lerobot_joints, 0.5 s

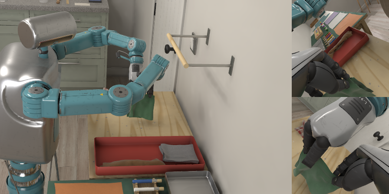R joints 101 3 -72 58 100 -73 -34, 571 78 163, 0 0 -100, 5 100 0, 0, tips 14 37 125, 20 52 125, 4 50 125. L joints 108 39 -86 98 117 -67 -37, 491 83 164, 0 0 -100, 6 100 0, 0, tips 14 -36 125, 24 -47 125, 4 -51 126. Torso joints 217. Base. Camera 238 -1571 1019, 17 87 -46, 99 -15 8
{"right_j1.pos": 100.6, "right_j2.pos": 3.0, "right_j3.pos": -72.3, "right_j4.pos": 58.2, "right_j5.pos": 99.6, "right_j6.pos": -72.8, "right_j7.pos": -33.8, "right_grip.pos": 0, "right_thumb_x.pos": 14.3, "right_thumb_y.pos": 36.8, "right_thumb_z.pos": 124.6, "right_index_x.pos": 19.8, "right_index_y.pos": 52.3, "right_index_z.pos": 125.5, "right_middle_x.pos": 4.0, "right_middle_y.pos": 50.4, "right_middle_z.pos": 125.5, "left_j1.pos": 107.9, "left_j2.pos": 39.0, "left_j3.pos": -85.9, "left_j4.pos": 97.6, "left_j5.pos": 117.0, "left_j6.pos": -66.6, "left_j7.pos": -37.4, "left_grip.pos": 0, "left_thumb_x.pos": 14.4, "left_thumb_y.pos": -35.6, "left_thumb_z.pos": 125.0, "left_index_x.pos": 24.1, "left_index_y.pos": -47.0, "left_index_z.pos": 124.6, "left_middle_x.pos": 3.6, "left_middle_y.pos": -50.8, "left_middle_z.pos": 125.6, "t1.pos": 217.2, "forward.pos": 0.0, "left.pos": 0.0, "turn_left.pos": 0.0}

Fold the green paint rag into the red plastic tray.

{"right_j1.pos": 99.8, "right_j2.pos": 7.0, "right_j3.pos": -71.6, "right_j4.pos": 62.4, "right_j5.pos": 99.8, "right_j6.pos": -73.8, "right_j7.pos": -33.9, "right_grip.pos": 0, "right_thumb_x.pos": 17.7, "right_thumb_y.pos": 58.4, "right_thumb_z.pos": 115.7, "right_index_x.pos": 19.6, "right_index_y.pos": 38.6, "right_index_z.pos": 119.4, "right_middle_x.pos": 4.6, "right_middle_y.pos": 43.5, "right_middle_z.pos": 121.7, "left_j1.pos": 109.1, "left_j2.pos": 36.1, "left_j3.pos": -87.5, "left_j4.pos": 97.5, "left_j5.pos": 116.4, "left_j6.pos": -64.3, "left_j7.pos": -34.7, "left_grip.pos": 0, "left_thumb_x.pos": 17.5, "left_thumb_y.pos": -59.7, "left_thumb_z.pos": 116.1, "left_index_x.pos": 19.1, "left_index_y.pos": -35.5, "left_index_z.pos": 119.3, "left_middle_x.pos": 4.9, "left_middle_y.pos": -43.1, "left_middle_z.pos": 121.2, "t1.pos": 217.0, "forward.pos": 0.0, "left.pos": 0.1, "turn_left.pos": 0.0}
